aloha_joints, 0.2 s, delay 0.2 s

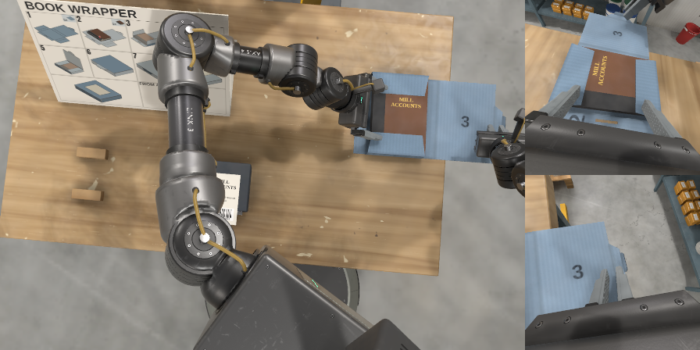R joints 80 18 -105 81 -48 -31 -69, 664 -105 34, 52 12 -84, 51 -84 20, 14. L joints 68 47 -97 108 -24 -13 -107, 531 142 43, 35 -62 -70, -87 -49 0, 110. Torso joints 805. Base. Camera 169 208 1270, 6 5 -100, 60 -80 0
[1.179, 0.817, -1.700, 1.879, -0.425, -0.235, -1.870, 1.00, 1.399, 0.314, -1.832, 1.421, -0.831, -0.534, -1.197, 0.12, 0.805, 0.000, 0.000, 0.000]

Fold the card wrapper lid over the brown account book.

[1.179, 0.814, -1.702, 1.873, -0.428, -0.233, -1.869, 1.00, 1.285, 0.538, -1.788, 1.696, -0.535, -0.548, -1.243, 0.00, 0.805, 0.000, 0.000, 0.000]
